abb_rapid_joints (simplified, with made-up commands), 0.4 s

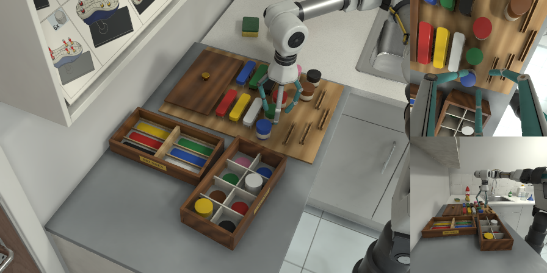R joints 109 79 -110 119 -88 86 62, 383 -326 95, 0 1 -100, -92 38 0, 58, tips 0 -36 200, 31 18 199, -31 18 199. Torso joints 411. Base. Camera 301 682 1087, 20 -64 -74, -96 -29 0
MoveAbsJ [108.5,78.8,-110.0,118.7,-88.2,85.8,61.8], v10, fine, tool0;
g_MoveTo 58.4;
Set_thumb [0.0,-35.7,199.6];
Set_index [30.8,18.0,199.4];
Set_middle [-30.8,17.6,199.1];
Set_torso [411.0];
Set_base [0.0,0.0,0.0];

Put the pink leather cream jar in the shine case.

MoveAbsJ [107.2,92.5,-106.8,108.5,-91.1,89.6,42.3], v300, fine, tool0;
g_MoveTo 58.3;
Set_thumb [0.0,-35.6,199.6];
Set_index [30.9,17.5,199.4];
Set_middle [-31.0,17.7,199.2];
Set_base [0.0,-0.3,0.0];
